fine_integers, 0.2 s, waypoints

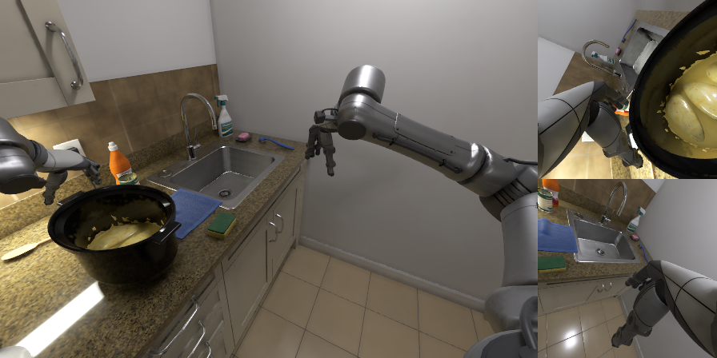R 615 -383 1198, -2 0 -100, 99 -10 -2, 96, tips 9 -6 134, 24 104 137, 6 109 135, -11 109 131. L 807 249 1147, 30 31 -90, -71 70 0, 99, tips 9 6 134, 25 -108 136, 6 -109 135, -11 -109 131. Base. Camera 141 -36 1498, 78 -32 -53, -38 -92 0
61503,-38251,119821,-23258,-21008,233,9615,936,-602,13355,2431,10399,13721,648,10867,13496,-1136,10924,13132,80710,24881,114745,-10536,25122,2374,9853,935,604,13357,2484,-10828,13569,640,-10909,13529,-1134,-10940,13127,0,0,0

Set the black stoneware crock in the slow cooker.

64101,-34435,119207,-23723,-20577,188,9619,903,-609,13347,2495,10887,13527,645,10880,13480,-1139,10957,13135,82533,26078,114215,-10465,25059,2336,9837,927,630,13350,2483,-10770,13601,641,-10945,13527,-1138,-10972,13130,3,11,3
